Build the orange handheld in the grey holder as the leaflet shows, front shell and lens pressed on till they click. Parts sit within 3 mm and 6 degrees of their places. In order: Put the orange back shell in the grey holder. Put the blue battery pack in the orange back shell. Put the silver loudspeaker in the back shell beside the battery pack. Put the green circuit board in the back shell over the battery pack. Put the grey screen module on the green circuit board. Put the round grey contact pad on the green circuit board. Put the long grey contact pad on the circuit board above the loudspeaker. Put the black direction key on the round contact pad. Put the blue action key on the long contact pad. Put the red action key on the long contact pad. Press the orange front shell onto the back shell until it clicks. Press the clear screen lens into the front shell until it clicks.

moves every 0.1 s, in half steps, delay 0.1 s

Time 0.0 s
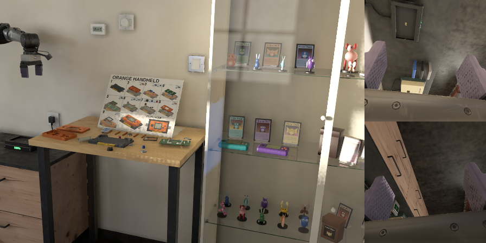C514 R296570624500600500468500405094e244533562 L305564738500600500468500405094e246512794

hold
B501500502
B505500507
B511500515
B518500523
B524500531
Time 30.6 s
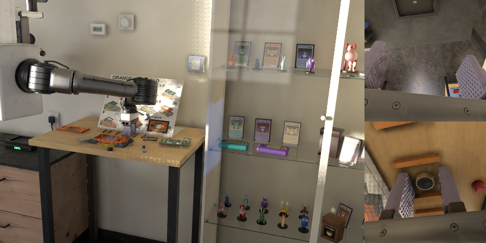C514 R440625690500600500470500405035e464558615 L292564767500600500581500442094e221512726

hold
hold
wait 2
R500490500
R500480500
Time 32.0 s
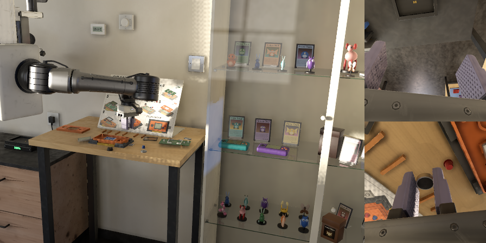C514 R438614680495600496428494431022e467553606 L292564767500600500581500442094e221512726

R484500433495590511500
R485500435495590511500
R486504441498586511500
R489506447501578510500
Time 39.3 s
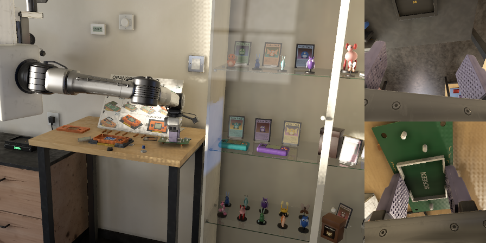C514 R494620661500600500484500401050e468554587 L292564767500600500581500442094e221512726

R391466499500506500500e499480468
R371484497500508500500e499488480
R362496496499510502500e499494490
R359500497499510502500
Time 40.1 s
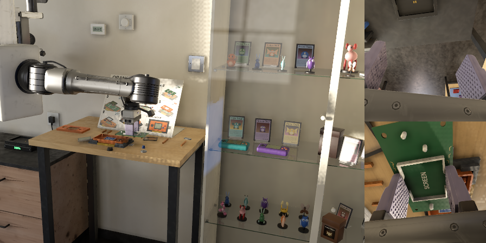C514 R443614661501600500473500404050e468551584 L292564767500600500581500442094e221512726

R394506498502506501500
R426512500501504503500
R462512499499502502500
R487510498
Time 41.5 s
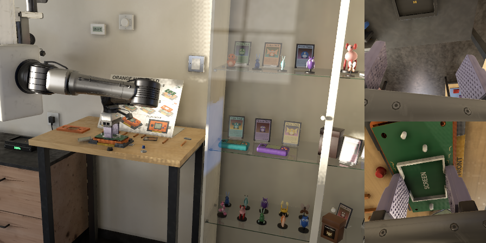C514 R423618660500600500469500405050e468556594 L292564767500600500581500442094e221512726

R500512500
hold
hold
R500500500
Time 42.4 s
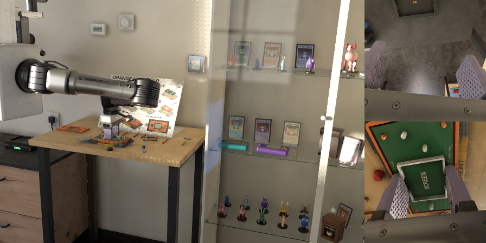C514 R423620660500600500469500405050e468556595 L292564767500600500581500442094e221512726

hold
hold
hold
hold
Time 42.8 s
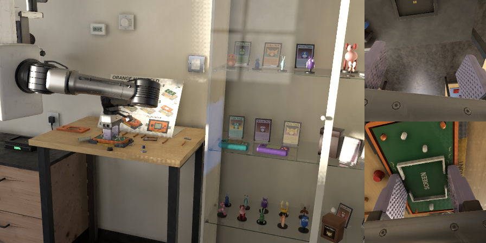C514 R423620660500600500469500405056e468556594 L292564767500600500581500442094e221512726

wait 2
R500492500
R497484501
R484472502498492499500
R465466506498484496500
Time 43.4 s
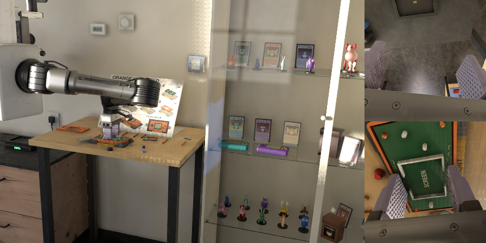C514 R423619660500600500469500405056e468555594 L292564767500600500581500442094e221512726

R434474510496468495500
R404488512494456494500
R389498514494448494500
R388504515495448492500e462512635
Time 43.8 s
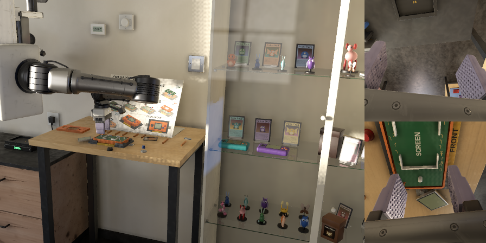C514 R410614662504600497490498401056e467555607 L292564767500600500581500442094e221512726

R404512512495454492500e457514622
R428518508497464493500e463516590
R459518504499480497500e475514550
R483512501498492499500
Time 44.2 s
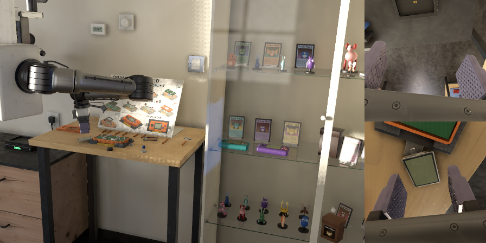C514 R390616664510599497522495403056e459558631 L291564767500600500581500442094e221512726

R497506501
hold
hold
hold
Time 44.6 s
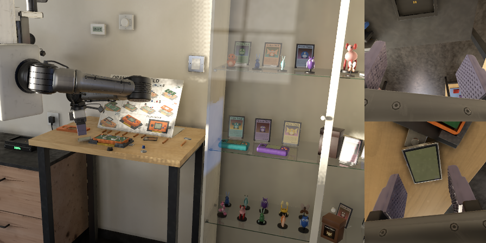C514 R388618665511599497525494403056e457559634 L292564767500600500581500442094e221512726

hold
R503514499503498499500
R503526499506498499500
R504532498504498501500
R503526499503498499500
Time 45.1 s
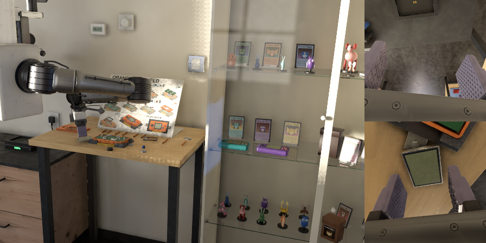C514 R389620664511599498526496404056e457561633 L292564767500600500581500442094e221512726

R503518499
R500510500
hold
R500502500
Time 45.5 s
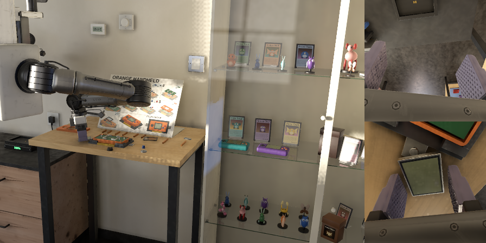C514 R389624664511599500527497404056e457563632 L292564767500600500581500442094e221512726

R502500501502500501485
hold
R500500500
hold
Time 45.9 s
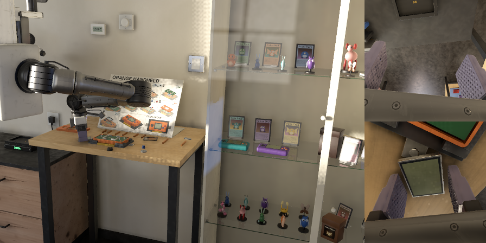C514 R389624664511599500527497404056e458563632 L292564767500600500581500442094e221512726

hold
hold
hold
hold
R500490500
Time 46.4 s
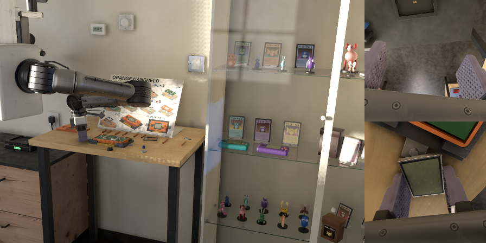C514 R389625664511599500527497404045e457564632 L292564767500600500581500442094e221512726

R500476500
R504456501500502500500
R514444497500508500500
R545452496503524502500
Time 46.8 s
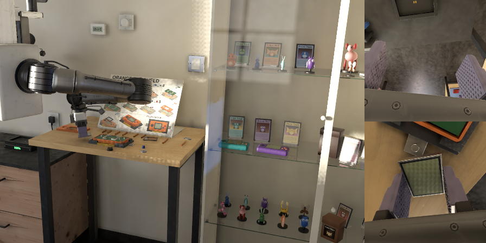C514 R389618664511599500526498403045e458561632 L292564767500600500581500442094e221512726

R579472492507540504500
R611490486510556507500
R623498487513562506500
R609508487512556503500e520488382
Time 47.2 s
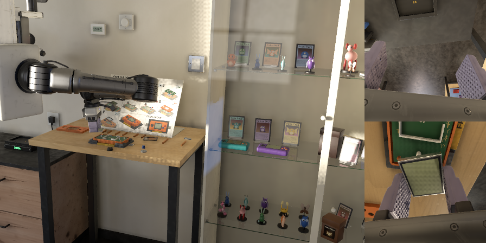C514 R407613662508600503495503400045e465555614 L292564767500600500581500442094e221512726

R582516491509542501500
R544518498506522499500
R516514501501508498500
R502508501
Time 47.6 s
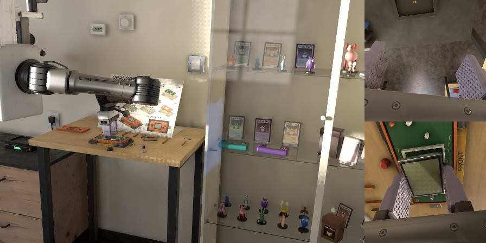C514 R422616661508599507470509405045e468554595 L292564767500600500581500442094e221512726

hold
hold
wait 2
R498504499502500501500
R498508499
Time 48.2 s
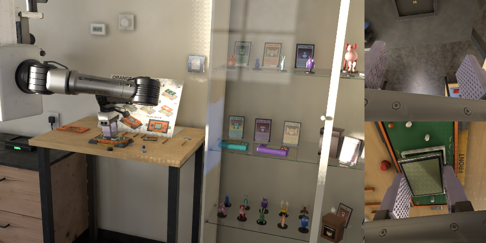C514 R422616661509599506470508405045e468555595 L292564767500600500581500442094e221512726

R498508499
R500506500
R497504501
R494502501
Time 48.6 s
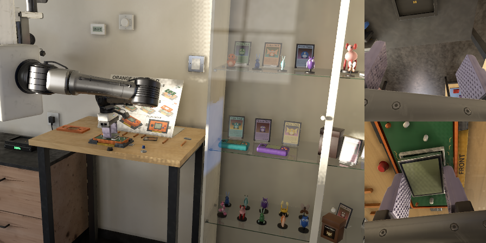C514 R421618661508599507470509405045e468556595 L292564767500600500581500442094e221512726

R496502502503500507500
R499502502504500512500
R501502496
R500500493499500504500
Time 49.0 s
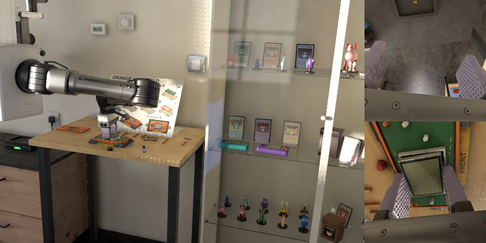C514 R421618661504600508469509405045e468556594 L292564767500600500581500442094e221512726

R499502497491500503500
R501504498482500505500
R502504501
hold
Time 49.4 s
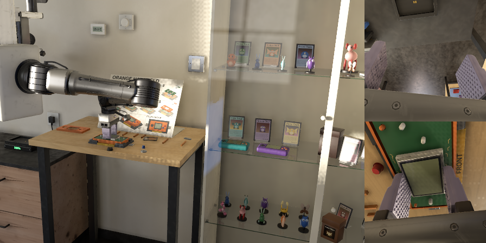C514 R421619660500600502469502405045e468556595 L292564767500600500581500442094e221512726

R501500503
hold
R501500503500500500500
R500500500
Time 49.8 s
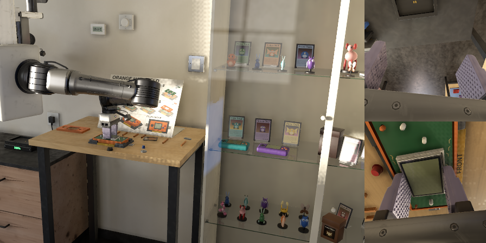C514 R421619661500600500469500405045e468556596 L292564767500600500581500442094e221512726

R501500498500500500510
R500500500500500500506
R500500500
hold
hold
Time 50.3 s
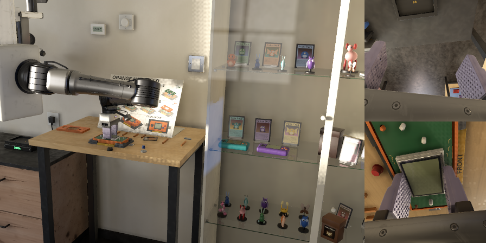C514 R421619661500600500469500405045e468556596 L292564767500600500581500442094e221512726

hold
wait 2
R501492498
R506484494500500500487
R527476480
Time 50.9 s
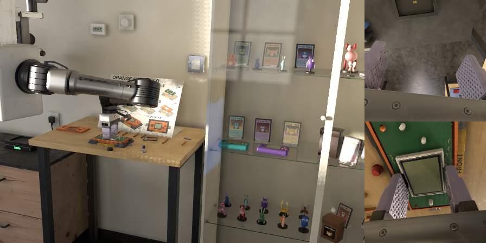C514 R421619661500600500469500405051e468556595 L292564767500600500581500442094e221512726

R554476461
R584486437
R602496423e485476376
R611500417e475478377
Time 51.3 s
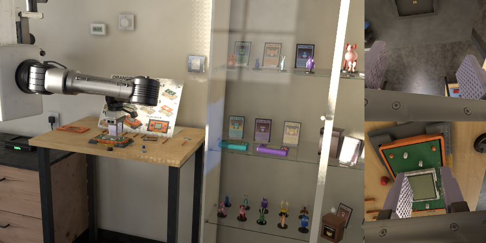C514 R429615655500600500469500405040e468552581 L292564767500600500581500442094e221512726

R613502418e470482385
R599508428
R579514441
R547516464
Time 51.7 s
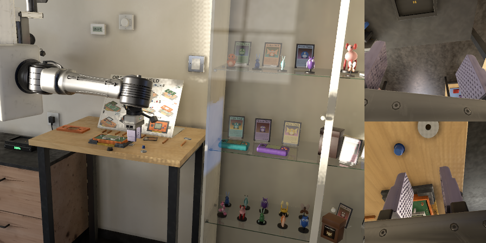C514 R454615637500600500469500405038e462549558 L292564767500600500581500442094e221512726

R521514485
hold
hold
hold
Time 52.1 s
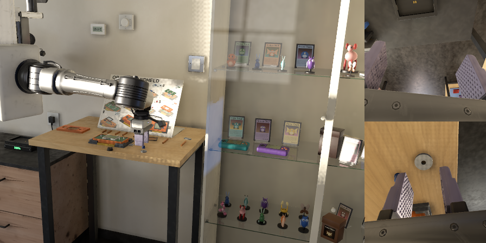C514 R460618632500600500469500405038e460549553 L292564767500600500581500442094e221512726

hold
R500500500
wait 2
R500516500
R499532502
R497538501
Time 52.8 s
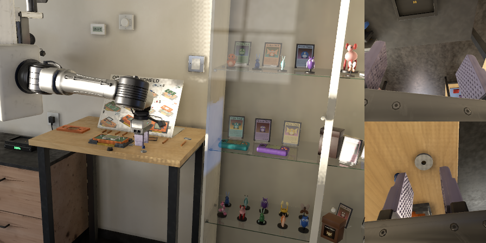C514 R460619632500600500469500405038e460549553 L292564767500600500581500442094e221512726

R499532502
R500522500
R500512500
R500504500
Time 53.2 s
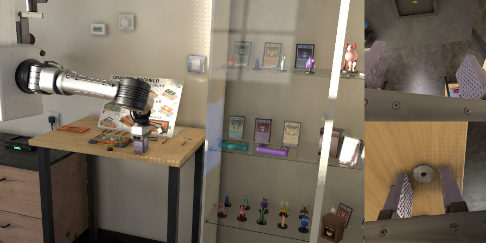C514 R460625632500600500469500405038e461550555 L292564767500600500581500442094e221512726

hold
R500500500500500500484
hold
hold
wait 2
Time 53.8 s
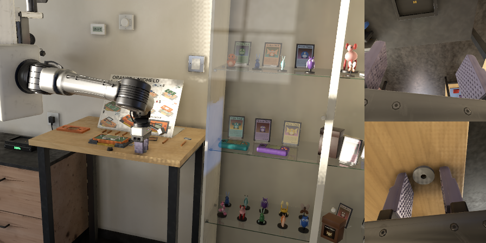C514 R460626632500600500469500405038e461551556 L292564767500600500581500442094e221512726

hold
hold
hold
R500490500
R500478500
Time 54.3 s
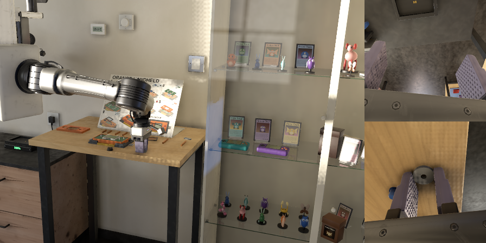C514 R460626632500600500469500405025e461551556 L292564767500600500581500442094e221512726

R493456503500498500500
R482444510500496500500
R452452531500492500500
R420472550500490500500
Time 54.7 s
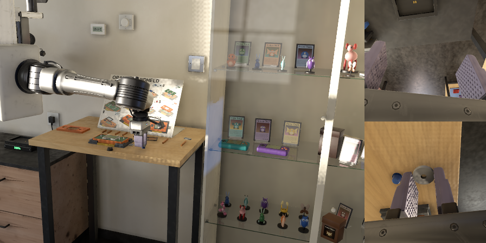C514 R458618633500600500470500405025e460549554 L292564767500600500581500442094e221512726

R395488566500486500500e529504588
R388496570500484500500
R385500571500482500500
R383502570499484502500
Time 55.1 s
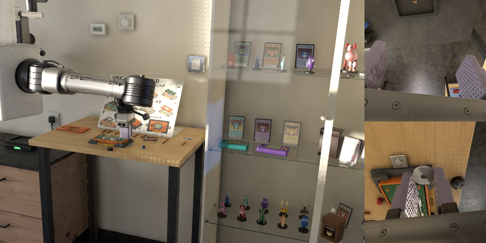C514 R439614645500600500479500402025e466550570 L292564767500600500581500442094e221512726

R382500571499484502500e509520644
R392500568500484500500e498516642
R416506553502488501500e489516612
R441512536502492501500e489516576
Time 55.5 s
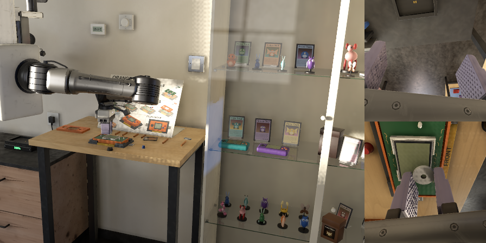C514 R418614658500600499490499401025e468554599 L292564767500600500581500442094e221512726

R470512516
R490510505500498500500
hold
R503502499
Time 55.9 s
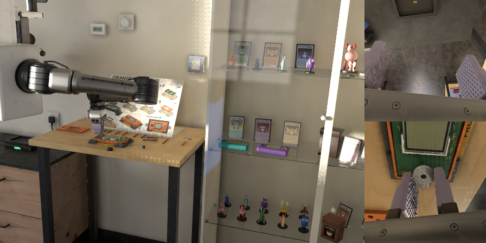C514 R407616664500600500495500400025e466557609 L292564767500600500581500442094e221512726

hold
hold
R500500500
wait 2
R500504500
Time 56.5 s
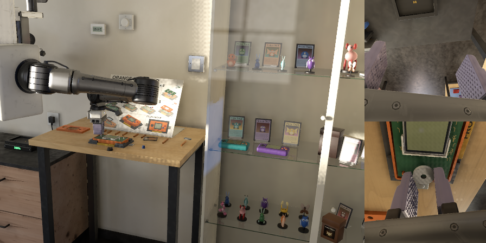C514 R407617664500600500495500400025e466557609 L292564767500600500581500442094e221512726

R500508500
R500510500
R500508500
R500508500
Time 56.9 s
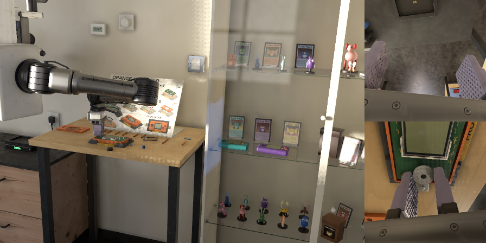C514 R407618664500600500495500400025e466558609 L292564767500600500581500442094e221512726

R500508500
R498510499
R498508499
R500506500
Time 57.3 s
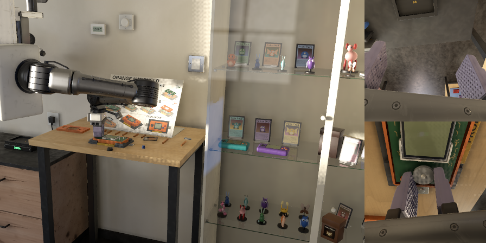C514 R407620664500600500495500400025e466559609 L292564767500600500581500442094e221512726

hold
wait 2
R500500500500500500506
hold
hold
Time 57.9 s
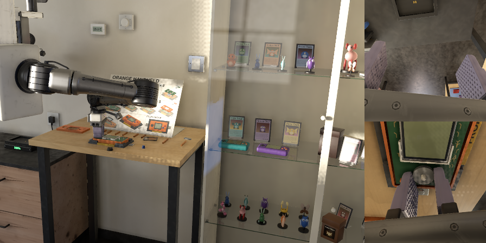C514 R407620664500600500495500400025e466559609 L292564767500600500581500442094e221512726

hold
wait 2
R500492500
R503482499500502500497
R515472503500514500500
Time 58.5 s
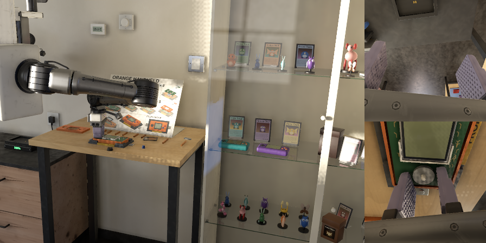C514 R407620664500600500495500400031e466559609 L292564767500600500581500442094e221512726

R529470507500530500500
R552478512500556500500
R572490514500576500500
R587498516500588500500e507488457
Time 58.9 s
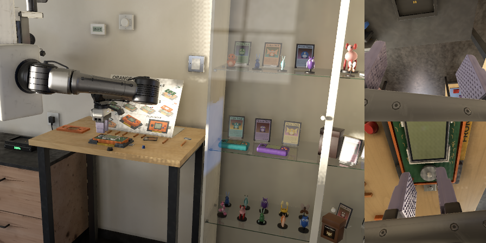C514 R413615666500600500474500404028e467556605 L292564767500600500581500442094e221512726

R589500517500592500500
R590500520500592500500
R586502518500592500500
R586502518500592500500
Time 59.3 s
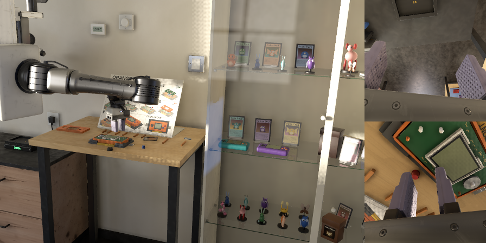C514 R429614669500600500426500433028e468555597 L292564767500600500581500442094e221512726

R588500519501592498500
R591500518501592498500
R589500517500592500500e501492498
R586500518500592500500e500496507
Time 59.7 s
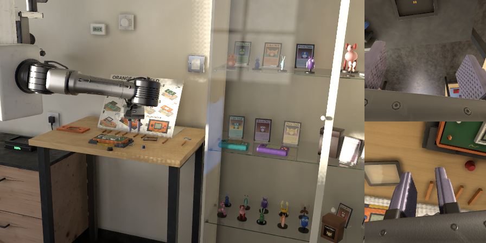C514 R447614672500600500400500493028e468555594 L292564767500600500581500442094e221512726

R588498519499592497500e500500512
R586500518498592499500e499502516
R586500518500592500500
R588498519501592498500
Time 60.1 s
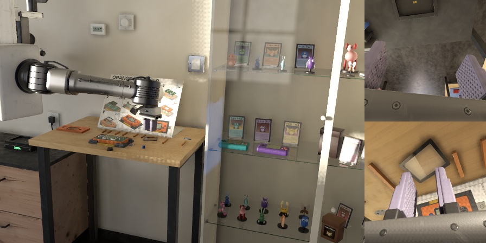C514 R468615676500600499422500563028e468555596 L292564767500600500581500442094e221512726

R588500519501592498500
R588502519501592498500
R588500519500592500500
R589500517498592499500
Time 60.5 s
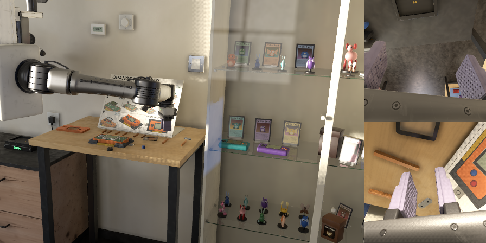C514 R486614680500600500478500598028e467556602 L292564767500600500581500442094e221512726

R585502517498590499500
R573510516501578498500
R556516513501560498500
R533518507499536497500
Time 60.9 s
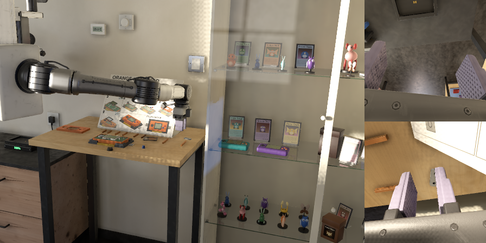C514 R504615684499600500540500592028e465557612 L292564767500600500581500442094e221512726

R514512504498514499500
hold
hold
R499500502501500498500
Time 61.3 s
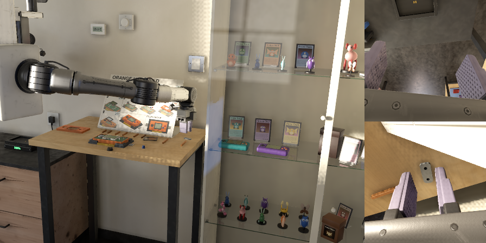C514 R508618684500600500554501584028e464559617 L292564767500600500581500442094e221512726

hold
hold
hold
R498516499
R498532499
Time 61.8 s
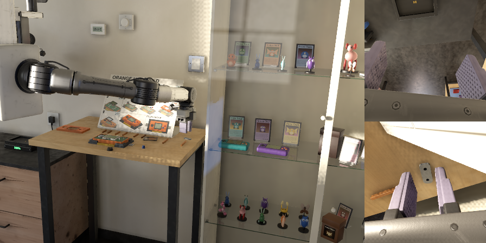C514 R508618685500600500554500584028e464559617 L292564767500600500581500442094e221512726

R498540499
R500534500
R500522500
R500512500
